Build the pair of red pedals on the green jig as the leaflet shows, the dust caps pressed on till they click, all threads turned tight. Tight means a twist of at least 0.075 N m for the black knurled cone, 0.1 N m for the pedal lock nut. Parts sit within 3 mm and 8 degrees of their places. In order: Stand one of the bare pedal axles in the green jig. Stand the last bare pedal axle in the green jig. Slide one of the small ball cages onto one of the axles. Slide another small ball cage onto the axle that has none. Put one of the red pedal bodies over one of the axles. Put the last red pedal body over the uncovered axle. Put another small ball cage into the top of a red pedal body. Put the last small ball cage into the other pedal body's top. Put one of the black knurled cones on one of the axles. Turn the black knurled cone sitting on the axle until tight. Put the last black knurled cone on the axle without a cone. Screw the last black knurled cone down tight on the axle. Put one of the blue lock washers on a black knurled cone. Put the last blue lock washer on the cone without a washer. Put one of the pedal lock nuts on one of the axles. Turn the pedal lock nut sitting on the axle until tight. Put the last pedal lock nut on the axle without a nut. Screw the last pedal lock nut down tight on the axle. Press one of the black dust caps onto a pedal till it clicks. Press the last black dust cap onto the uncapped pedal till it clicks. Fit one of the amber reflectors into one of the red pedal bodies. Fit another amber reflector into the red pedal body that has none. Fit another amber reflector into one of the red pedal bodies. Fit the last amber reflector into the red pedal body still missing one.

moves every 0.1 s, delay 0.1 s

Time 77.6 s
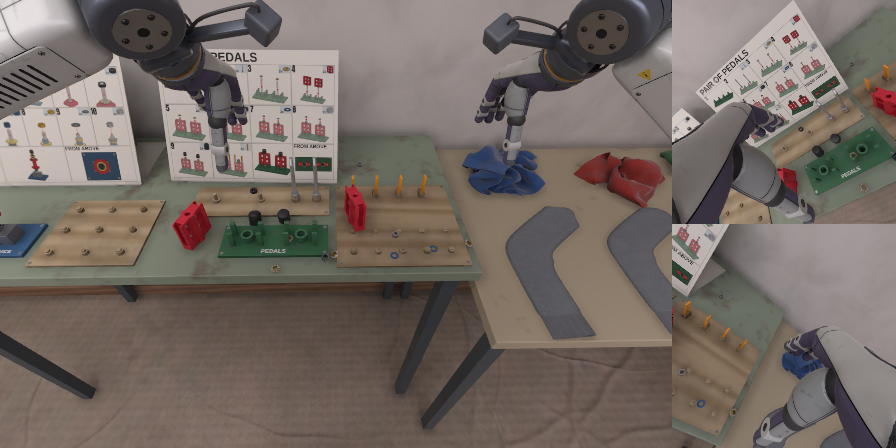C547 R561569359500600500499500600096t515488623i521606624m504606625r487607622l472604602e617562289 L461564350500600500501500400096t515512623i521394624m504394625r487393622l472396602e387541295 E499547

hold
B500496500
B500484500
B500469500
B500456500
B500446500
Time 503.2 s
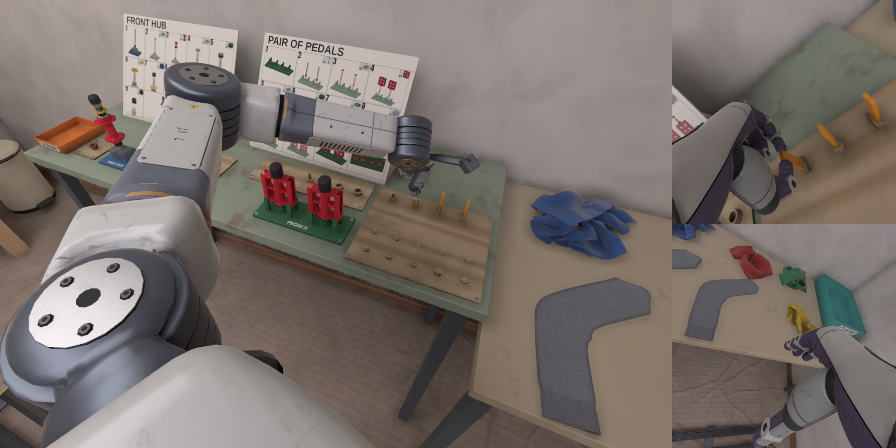C546 R642569208500600500574500567096t515488623i521606624m504606625r487607622l472604602e589543120 L545620391502600505457505410003t518467606i519442608m507456567r490459560l479460555e453553356 E547546

L494480500r500499498l500499499
L488472500e485487497
L481462500499499500500
L475454500
L474453500
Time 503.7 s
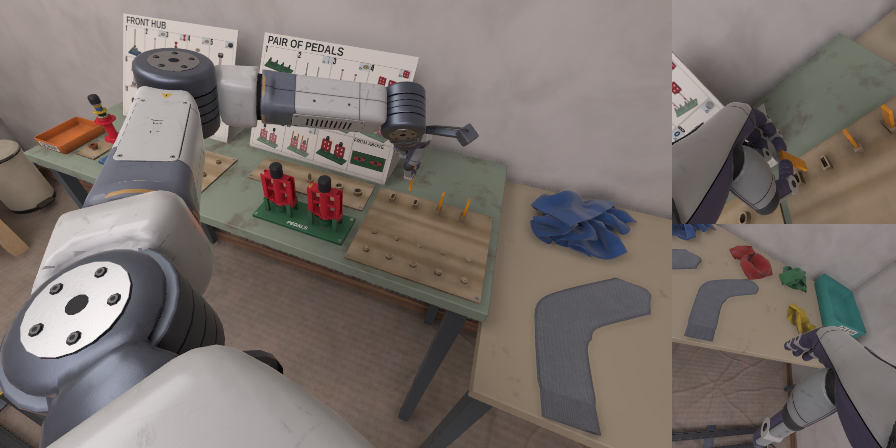C546 R642569208500600500574500567096t515488623i521606624m504606625r487607622l472604602e589543120 L536601391502600504458505409003t518467606i519442608m507456567r490458559l478459554e444547354 E547546

L472453500500500501500
L470455500500499501500
L465460501
L458468501499499501500
L451478500499499501500
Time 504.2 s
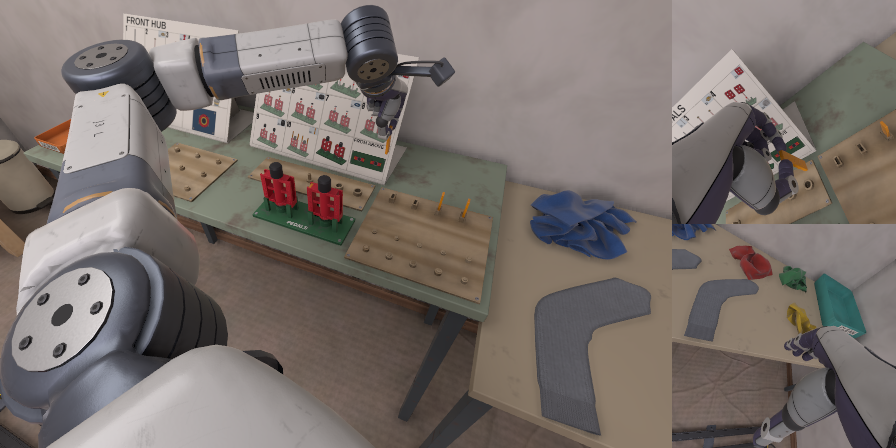C546 R642569208500600500574500567096t515488623i521606624m504606625r487607622l472604602e589543120 L520581391501600504459505409003t518467606i519442608m507456567r490458559l478459554e428545348 E547546

L447489500500498501500
L446496501
L446500501499499500500
L446500500499499500500
L445500500499498501500
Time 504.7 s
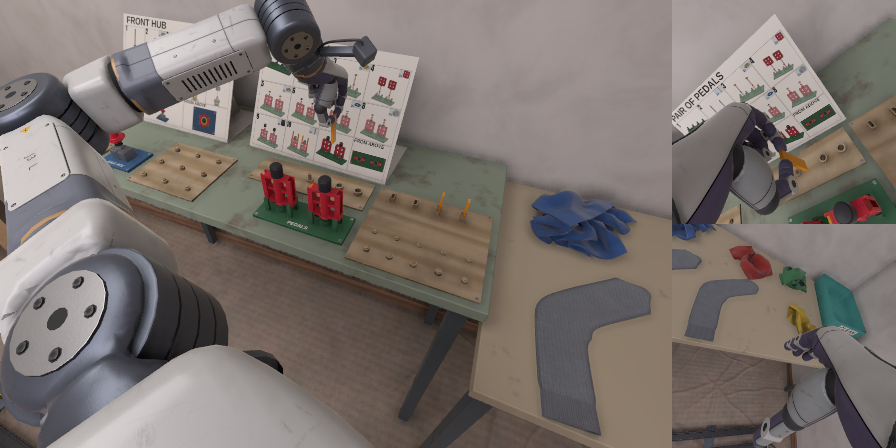C546 R642569208500600500574500567096t515488623i521606624m504606625r487607622l472604602e589543119 L488578391501600504462504408003t518467606i519442608m507456567r490458559l478459554e407552335 E547546

L445500500e471518469
L446502500500499501500e474519469
L450511501500498501500e477519469
L455524501e480517469
L469532500
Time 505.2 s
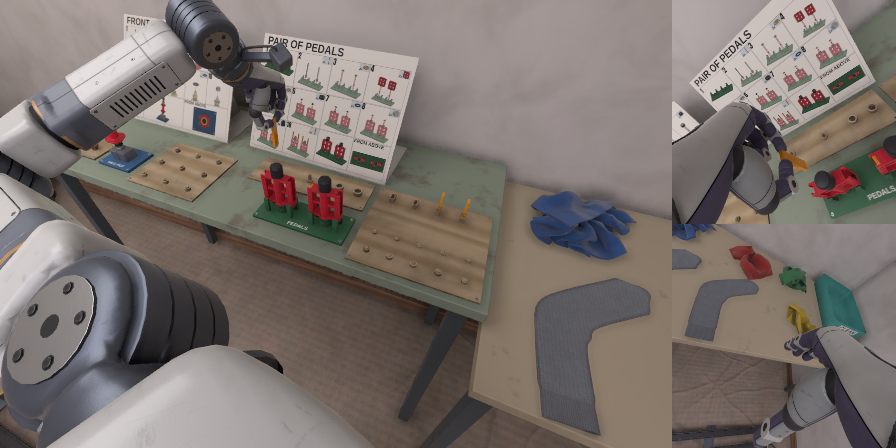C546 R642569208500600500574500567096t515488623i521606624m504606625r487607622l472604602e589543120 L464583392500600504464503407003t518467606i519442608m507456567r490458559l478459554e394562319 E547546

L484534500
L495525500
L499512500
L500503500
hold
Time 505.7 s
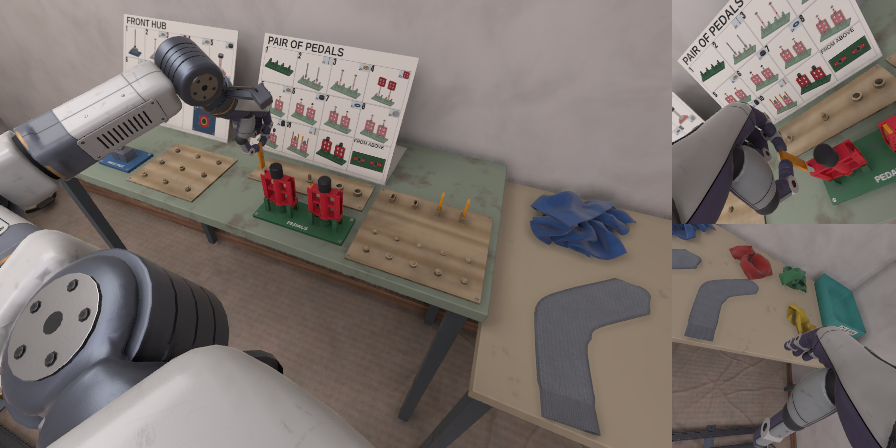C546 R642569208500600500574500567096t515488623i521606624m504606625r487607622l472604602e589543119 L460594392499600504464503407003t518467606i519442608m507456567r490458559l478459554e391564313 E547546

hold
L501503500499502498500
L501507500498503497500
L500508500499503498500
L500506500
L500505500
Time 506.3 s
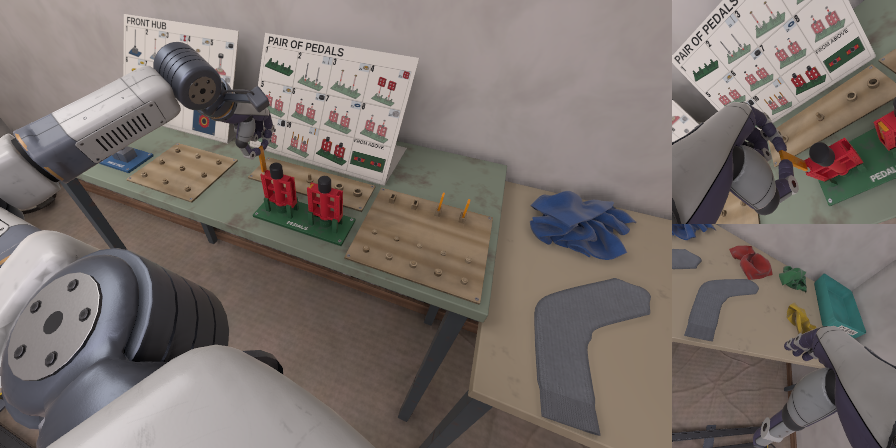C546 R642569208500600500574500567096t515488623i521606624m504606625r487607622l472604602e589543119 L460596392502600502461503408003t518467606i519442608m507456567r490458559l478459554e390564312 E547546

L500504500
hold
hold
hold
L500506500
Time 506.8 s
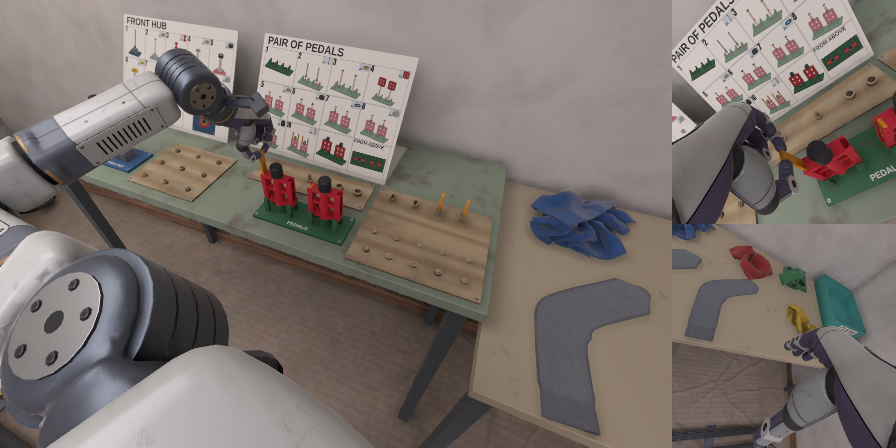C546 R642569208500600500574500567096t515488623i521606624m504606625r487607622l472604602e589543119 L460598392502600502461503408003t518467606i519442608m507456567r490458559l478459554e390564312 E547546

L500513500e499503498
L500518499e499504497
L500519499e499503497
L500517500
L500514500
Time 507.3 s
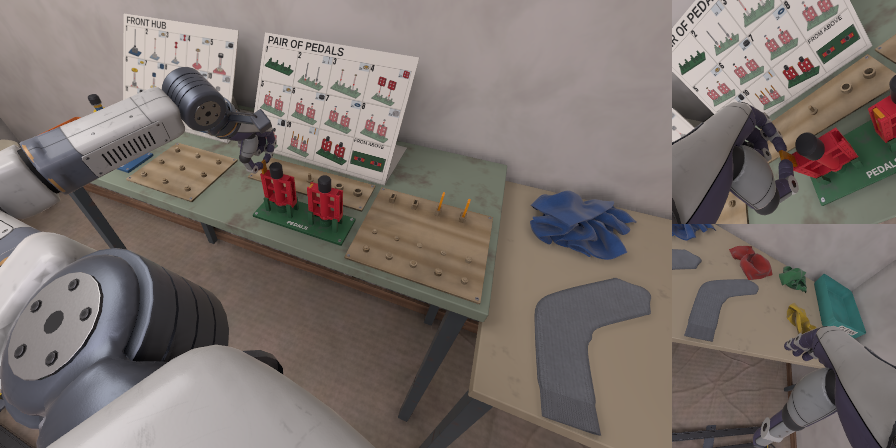C546 R642569208500600500574500567096t515488623i521606624m504606625r487607622l472604602e589543120 L460606391502600502461503408003t518467606i519442608m507456567r490458559l478459554e390565311 E547546

L500508500
hold
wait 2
Li500502499
Lt500500499i500501500
Lt500502500i500498500
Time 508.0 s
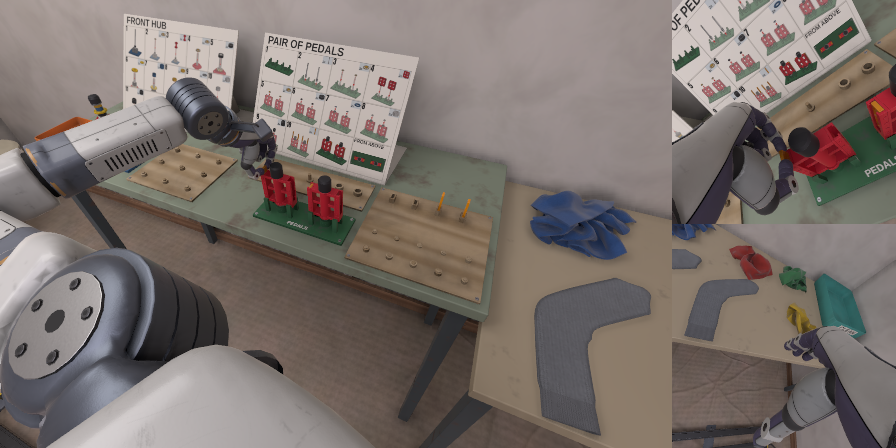C546 R642569208500600500574500567096t515488623i521606624m504606625r487607622l472604602e589543120 L460608391502600502461503408003t518467606i518441608m507456567r490458559l478459554e390565311 E547546

Lt500505502i500496500
Lt500505501i500495500
Lt500503500i500495500
Lt500500499i499497500m500500504r500501503l500501502
Lm500500505r500501505l501502503
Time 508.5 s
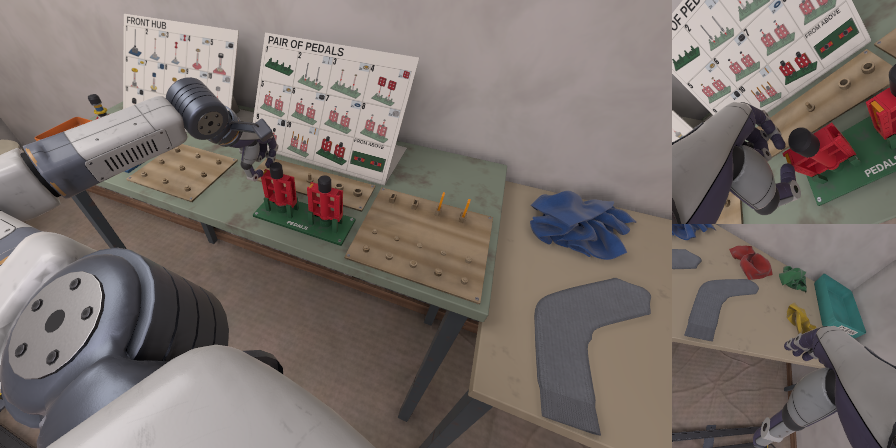C546 R642569208500600500574500567096t515488623i521606624m504606625r487607622l472604602e589543120 L460608391502600502461503408011t518472607i518436608m507456567r490459559l478459554e390565311 E547546

Lm499500506l500501502
Lr500500504l500500502
Ll500500502
Lm500500501r500500502
Lm500500501l500500502
L500493500
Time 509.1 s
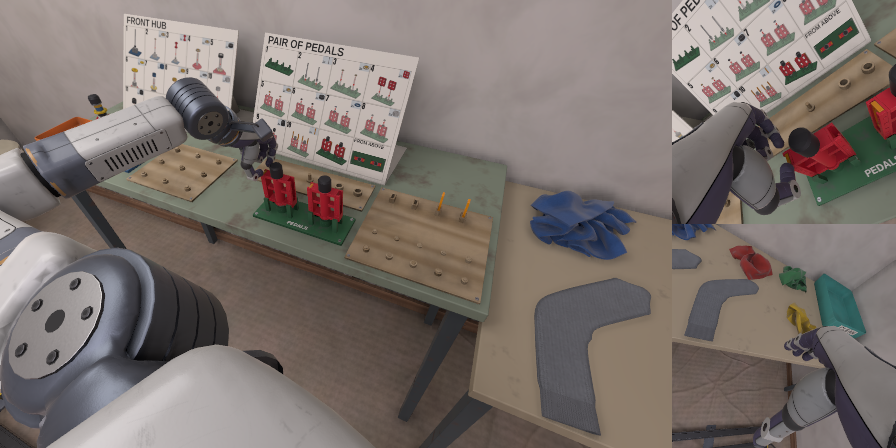C546 R642569208500600500574500567096t515488623i521606624m504606625r487607622l472604602e589543120 L460608391502600502461503408010t518471606i517435608m506457573r490460565l478461558e390565311 E547546

L500480500l501500501
L501473500t500502500i500499499
L503474500
L513482500e506499511
L530492499
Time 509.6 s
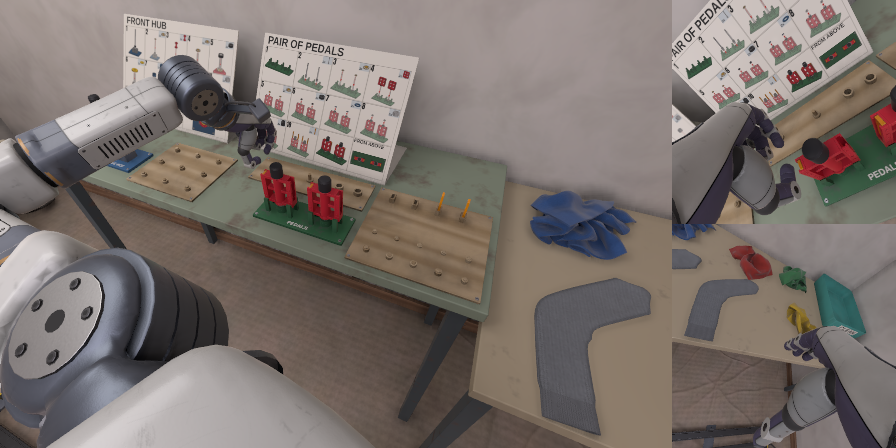C546 R642569208500600500574500567096t515488623i521606624m504606625r487607622l472604602e589543120 L461598392502600502461503408012t518473606i517434607m506457574r490460566l479460559e391564313 E547546

L545498498
L553501497
L556500496
L556500496501500500500
L555501497
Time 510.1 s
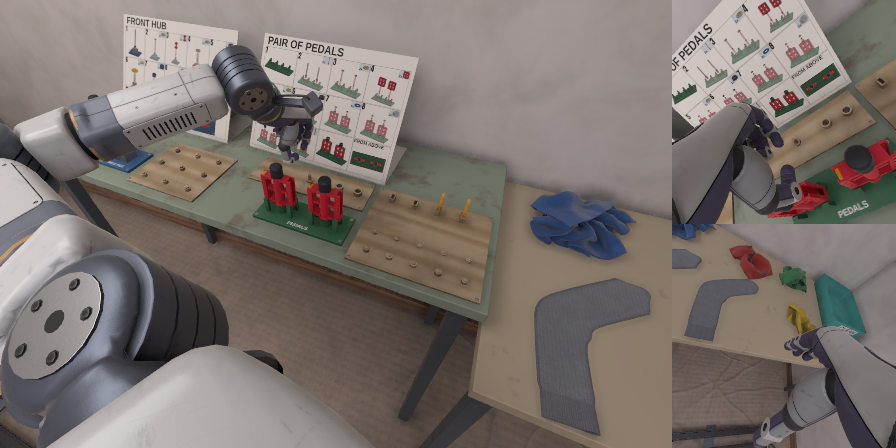C546 R642569208500600500574500567096t515488623i521606624m504606625r487607622l472604602e589543119 L486597390502600502461503408013t518473606i517434607m506457574r490460566l479460559e403556330 E547546

L555502497
L555504497
L555507497
L554510497501501500500e544487526
L553513497e547486523
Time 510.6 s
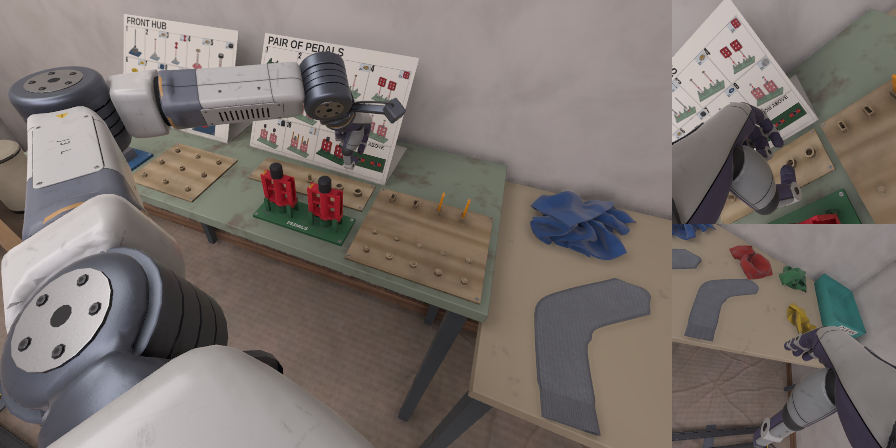C546 R642569208500600500574500567096t515488623i521606624m504606625r487607622l472604602e589543120 L515599388502600503461503408013t518473606i517434607m506457574r490460566l479460559e425548347 E547546

L553515497
L553516497
L553517496
L552516497501500499500
L548514497
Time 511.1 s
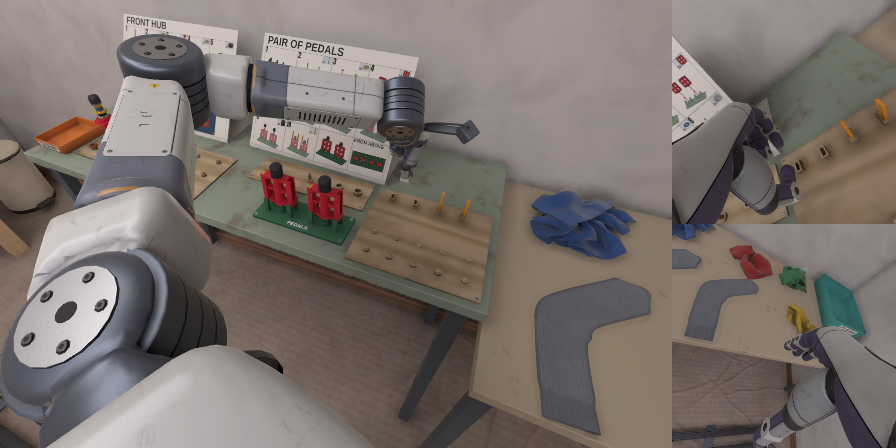C546 R642569208500600500574500567096t515488623i521606624m504606625r487607622l472604602e589543120 L543607386502600503460504408013t518473606i517434607m506457574r490460566l479460559e453545355 E547546

L539512497
L526508498e527500501
hold
hold
hold
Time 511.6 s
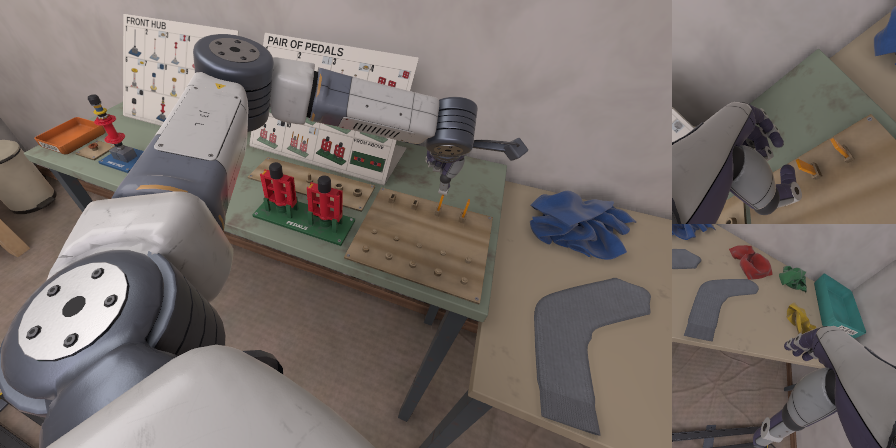C546 R642569208500600500574500567096t515488623i521606624m504606625r487607622l472604602e589543120 L558612385502600504460505408013t518473606i517434607m506457574r490460566l479460559e465545356 E547546

hold
L501500500
L501501500
L500509500500501500500
L500518501
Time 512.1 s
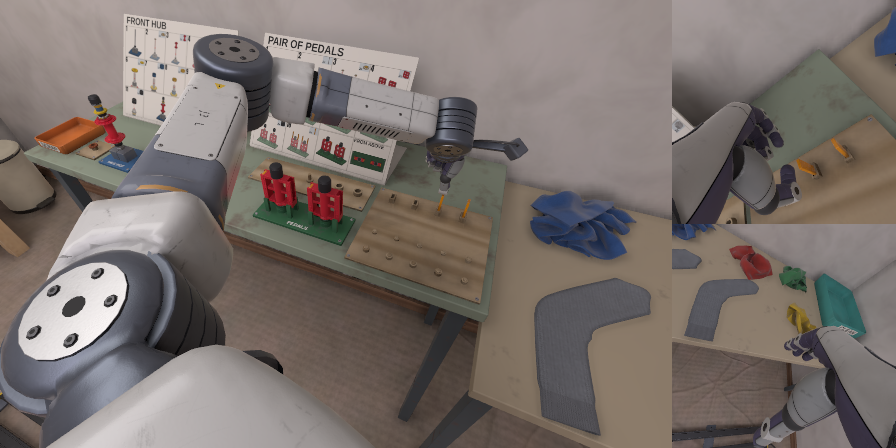C546 R642569208500600500574500567096t515488623i521606624m504606625r487607622l472604602e589543120 L558613385503600504460505409013t518473606i517434607m506457574r490460566l479460559e465546356 E547546

L500522501
L500519500501500500500
L500514500
L500510500
hold
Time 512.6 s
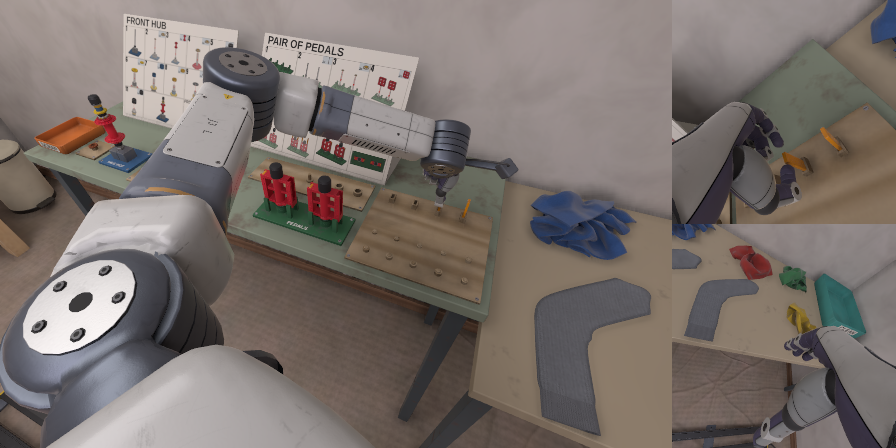C546 R642569208500600500574500567096t515488623i521606624m504606625r487607622l472604602e589543120 L558622386502600505460506409013t518473606i517434607m506457574r490460566l479460559e467550357 E547546

hold
hold
Lt500495500i500504500
hold
Li501504500
Lt500498500i501505500
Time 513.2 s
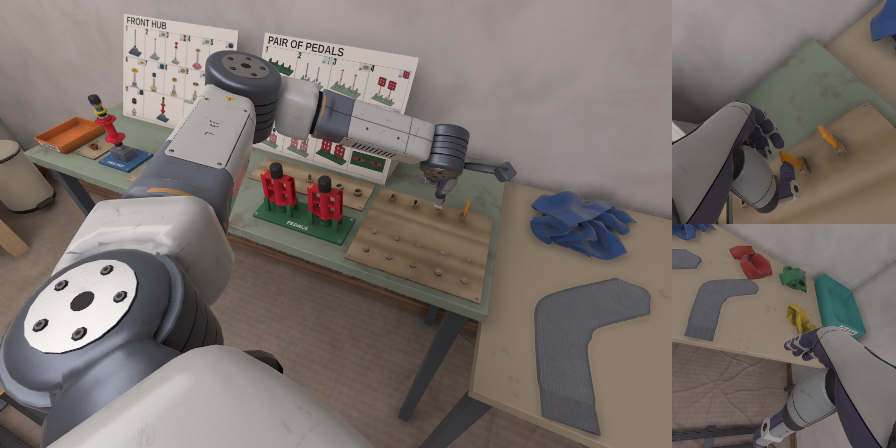C546 R642569208500600500574500567096t515488623i521606624m504606625r487607622l472604602e589543120 L558622386502600505460506409007t518469606i518437608m506457574r490460566l479460559e467550357 E547546

hold
Lt500502500i500505500
Lt500504500i500505500
Lt500500499i500501499
Lt500497499i500501499m500500497r500500498l500500498
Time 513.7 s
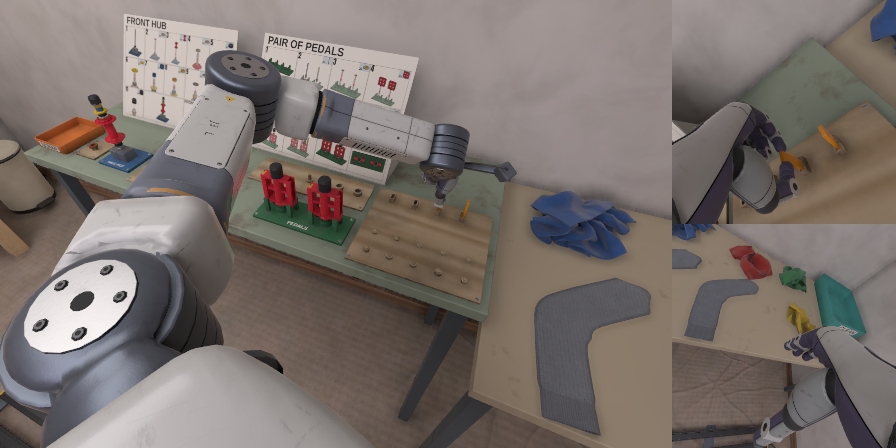C546 R642569208500600500574500567096t515488623i521606624m504606625r487607622l472604602e589543120 L558622386502600505460506409006t518471606i518443608m506457574r490460566l479460559e467550357 E547546

Lr500500497
Lt500497499i500502499m500500497l500500497
Li500503499m500500497r500500497
Lm500500497r500500497l500500498
Lt500498500i501504499m500500497l500499498
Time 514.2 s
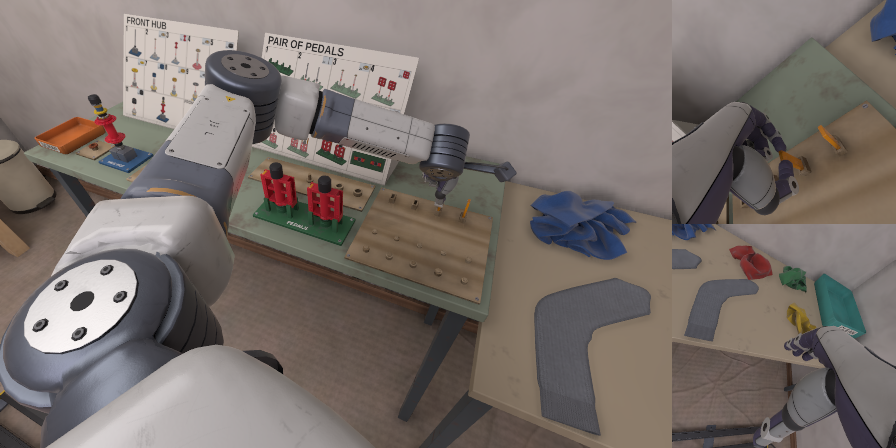C546 R642569208500600500574500567096t515488623i521606624m504606625r487607622l472604602e589543120 L558622386502600505460506409003t518467606i518442608m506457569r490460562l479460556e467550357 E547546

Lm500500497r500499498
L500497500
L500491500
L498486499
L495485499e495491500
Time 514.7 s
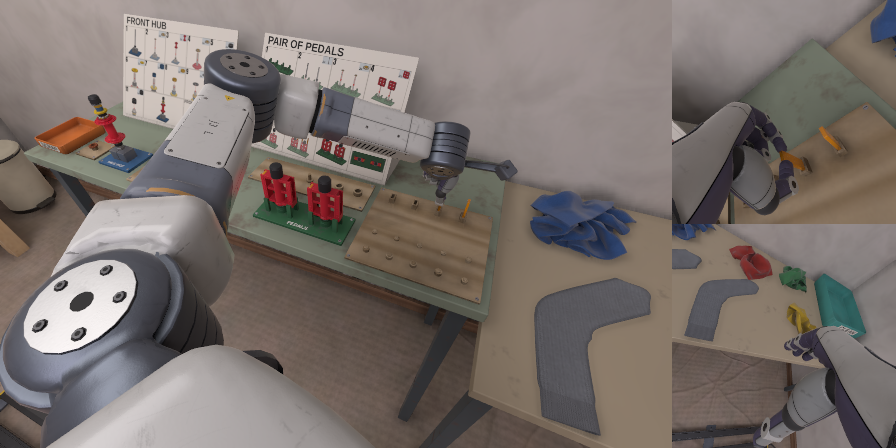C546 R642569208500600500574500567096t515488623i521606624m504606625r487607622l472604602e589543119 L558619385503600505460506409003t517467607i519442608m506457566r490459560l479459554e466549356 E547546

Re500500500 L487481498e486487499
L476475495e473487498
L467470493
L464466493
L463467493
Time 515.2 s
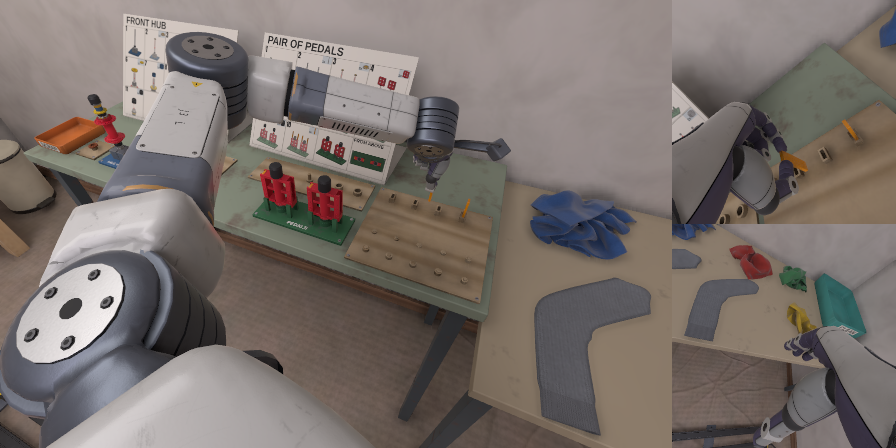C546 R642569208500600500574500567096t515488623i521606624m504606625r487607622l472604602e589543120 L545605383503600505460506409003t517467607i519442608m506457566r490459560l479459554e451544355 E547546

L464467493
L463470492
L459475491501500500500
L455484491
L452492491
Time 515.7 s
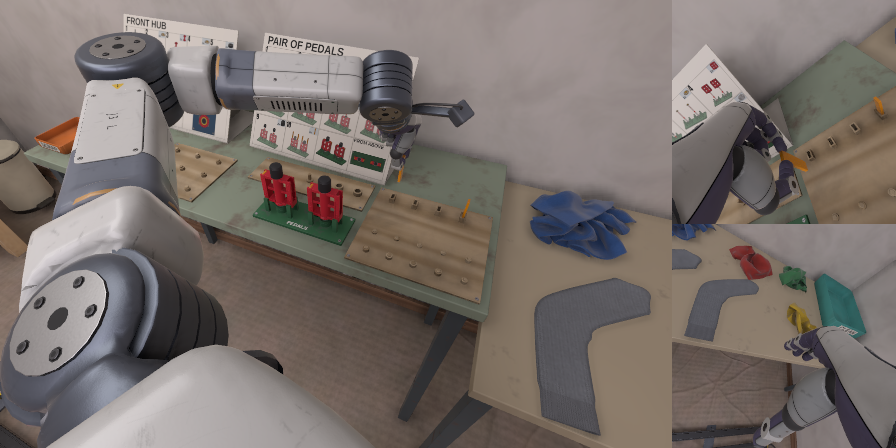C546 R642569208500600500574500567096t515488623i521606624m504606625r487607622l472604602e589543119 L526592379503600506460507409003t517467607i519442608m506457566r490459560l479459554e428545348 E547546

L452498491
L451501490
L459503491
L471509494
L484510497
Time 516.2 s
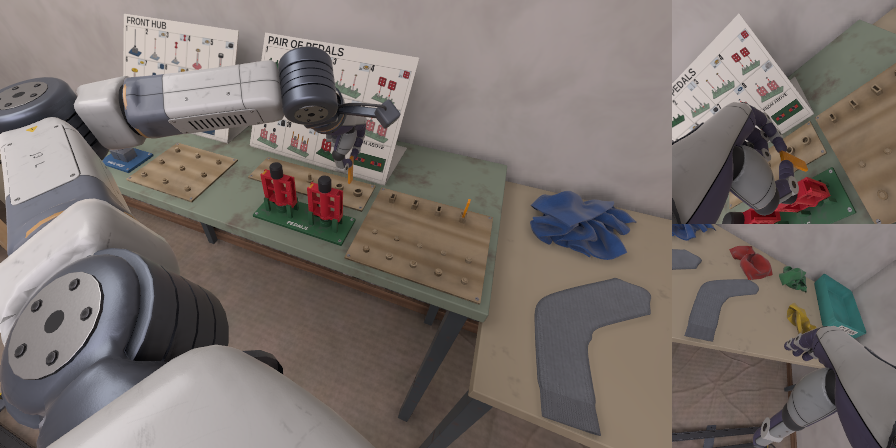C546 R642569208500600500574500567096t515488623i521606624m504606625r487607622l472604602e590543120 L501592374503600507460507409003t517467607i519442608m506457566r490459560l479459554e408553335 E547546

hold
hold
L501500500501499500500
L500500500
L500500500500500500500
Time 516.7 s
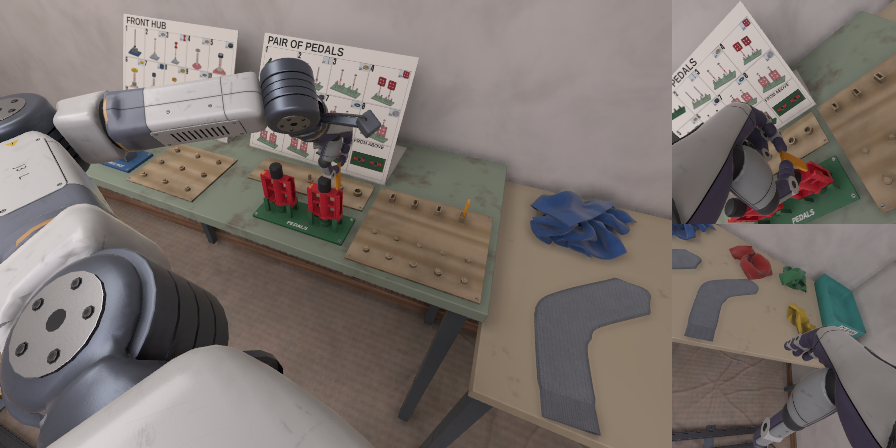C546 R642569208500600500574500567096t515488623i521606624m504606625r487607622l472604602e589543119 L500593374503600507460508409003t517467607i519442608m506457566r490459560l479459554e406554334 E547546

L500503501498499501500
L501506502496496501500
L501508501496496501500
L501507501498498500500
L500506500499499500500
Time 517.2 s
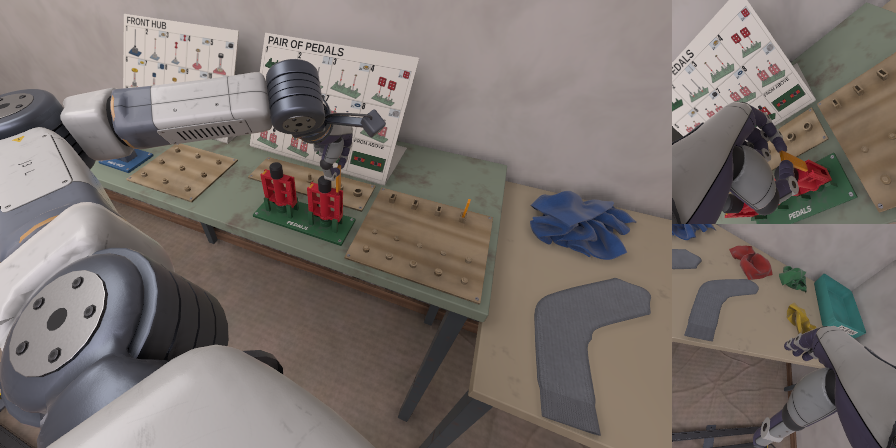C546 R642569208500600500574500567096t515488623i521606624m504606625r487607622l472604602e589543119 L500596374502600503464503407003t517467607i519442608m506457566r490459560l479459554e408553335 E547546

L499505500
L500504500
hold
L500500500
hold
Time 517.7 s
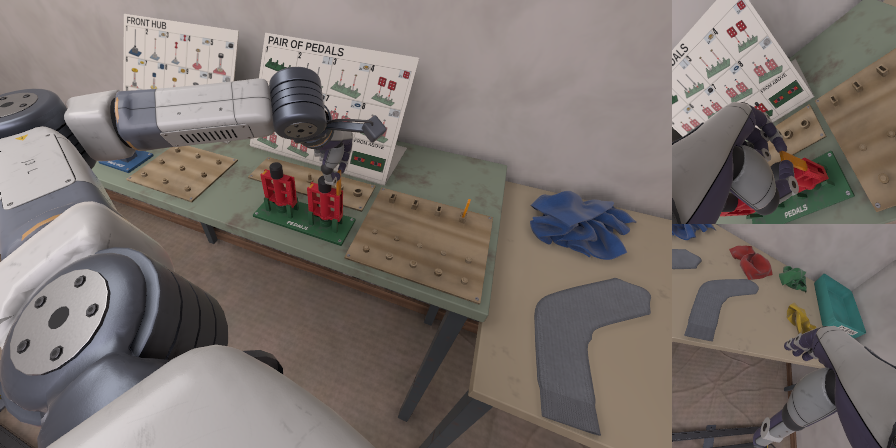C546 R642569208500600500574500567096t515488623i521606624m504606625r487607622l472604602e589543120 L500598374501600502464503407003t517467607i519442608m506457566r490459560l479459554e408553335 E547546

hold
L501505500501500502500
L502511499502500506500
L503513498504500512500
L505512498506500516500
L506511499507499517500
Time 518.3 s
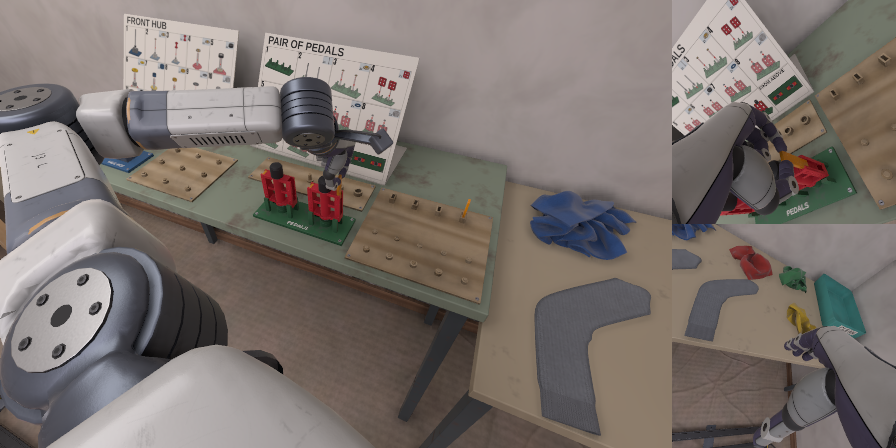C546 R642569208500600500574500567096t515488623i521606624m504606625r487607622l472604602e589543119 L500602374490599507464502407003t517467607i519442608m506457566r490459560l479459554e415551340 E547546

L505511499507499517500e532489520
L504512498506500515500e531490517
L503512499504500512500e525492513
L502509499502500507500t502498498i500502498m500499500r499499499l500500499
hold
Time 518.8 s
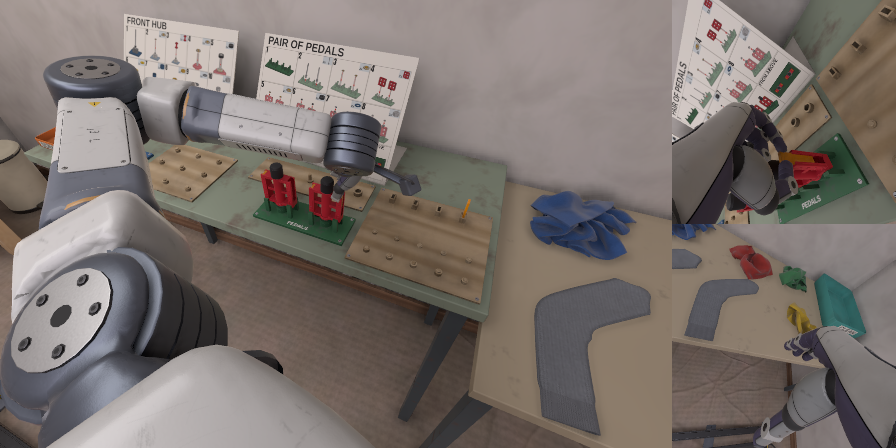C546 R642569208500600500574500567096t515488623i521606624m504606625r487607622l472604602e589543120 L501607374464592516464503407003t517467607i519442608m506456566r490459560l479459554e428547348 E547546

L501501499500500500500
hold
Lt500499499
Lt499500500i500501500
Lt499501500i500499500
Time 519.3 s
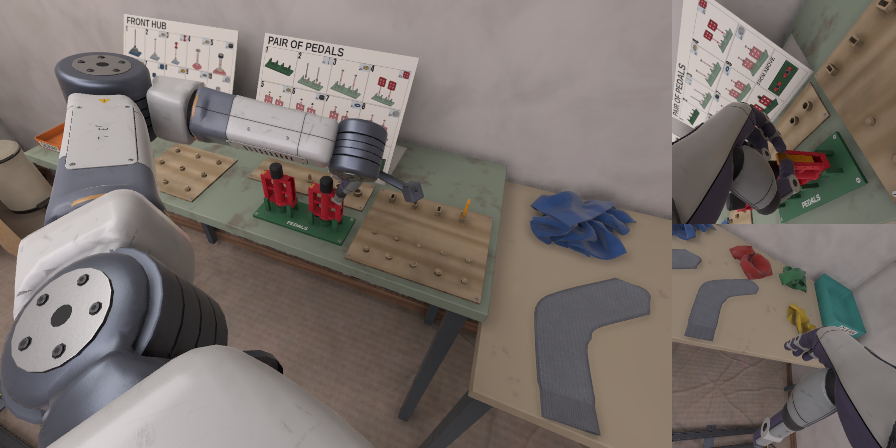C546 R642569208500600500574500567096t515488623i521606624m504606625r487607622l472604602e589543119 L501608374464592517464503407003t519467606i518442608m506456566r490458559l478459553e428547348 E547546

L500500501t500503501i500497500
Lt500505500i499494500
Lt500504500i499494500m500501503r500500502l500500502
Lt499502500m500501505r500501505l501501504
Lm500500506
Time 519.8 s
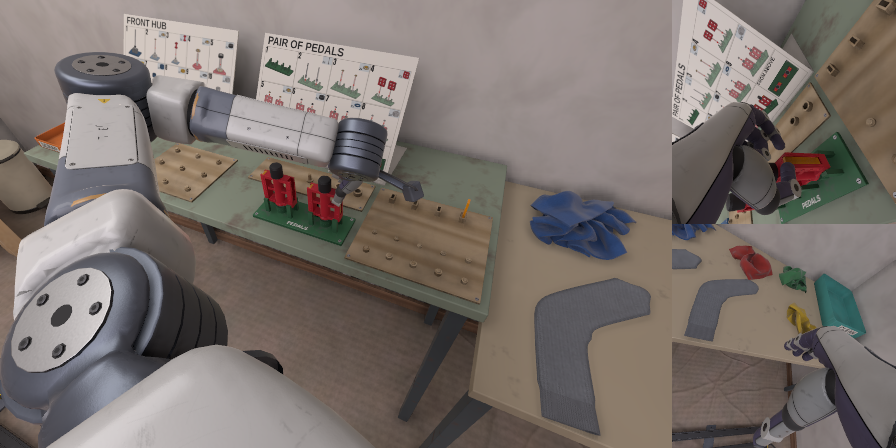C546 R642569208500600500574500567096t515488623i521606624m504606625r487607622l472604602e589543119 L501608374464592517464503407011t518471606i518436608m506456568r490458560l478459554e428548348 E547546

Lm500500505r500502503l501501503
Lr500500502l500500502
Lr500500502l500500502
Lm500500501r500500502
hold
L500499500
L500489500
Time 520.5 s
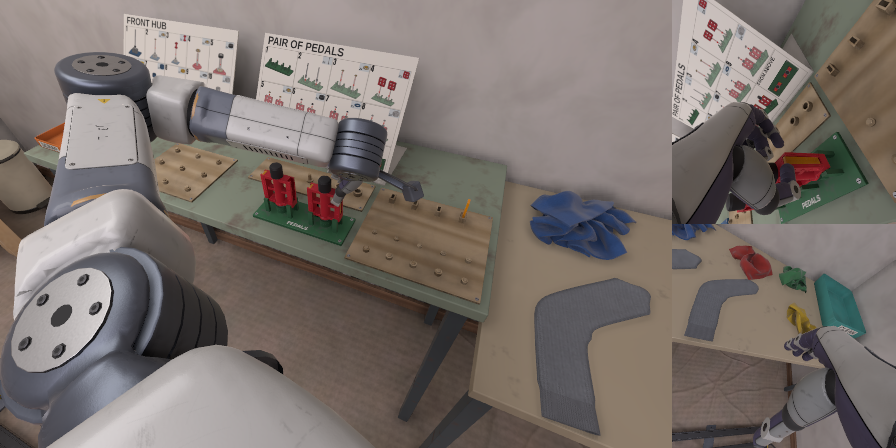C546 R642569208500600500574500567096t515488623i521606624m504606625r487607622l472604602e589543119 L501608374464592517464503407011t517472607i517434608m506457574r490460566l479461559e428548348 E547546

L502477500t500501500i500499500
L515478501499500498500
L531486503498501495500
L544495505498501493500
L550501505498501492500
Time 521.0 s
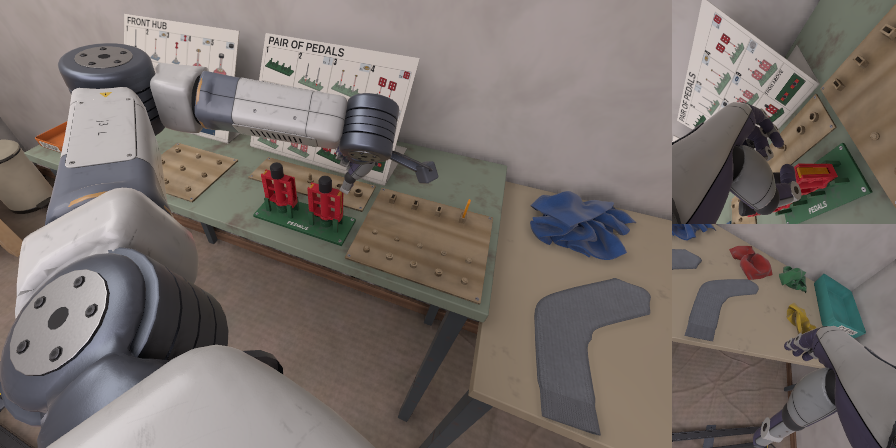C546 R642569208500600500574500567096t515488623i521606624m504606625r487607622l472604602e589543120 L510600375468594515464503407012t517472607i517434608m506457574r490460566l479461559e436544351 E547546

L551506505497501491500e537494511
Re500502500 L550510505497501491500e537495509
L549511505498502491500e536499507
L549512505498502492500e537502505
L550512505497501491500
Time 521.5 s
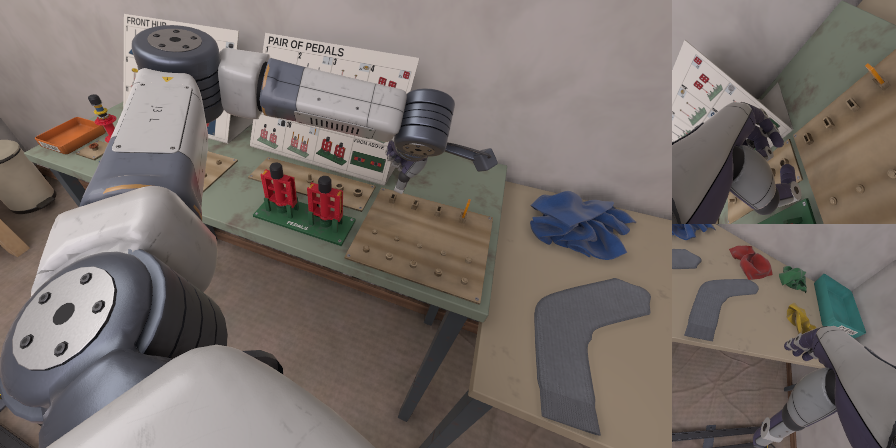C546 R642569208500600500574500567096t515488623i521606624m504606625r487607622l472604602e590543120 L540604377484598511462504408012t517472607i517434608m506457574r490460566l479461559e456542356 E547546

L549512505497501491500
L549511505498502491500
L547511505498502492500
L541510505498501493500
L532508504498501494500e524504498
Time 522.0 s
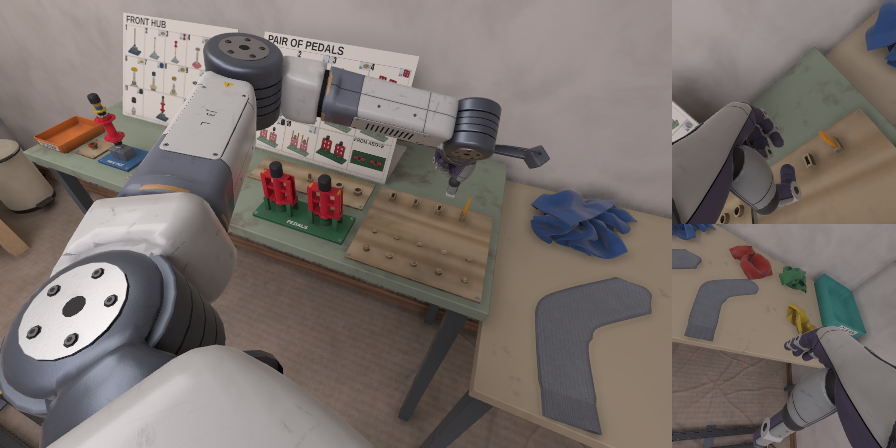C546 R642568208500600500574500567096t515488623i521606624m504606625r487607622l472604602e590543120 L564609379498600506460504408012t517472607i517434608m506457574r490460566l479461559e474547356 E547546

L518505502e511502499
Re499498500 L505501500500500498500e504502501
L499500500e498500500
hold
hold
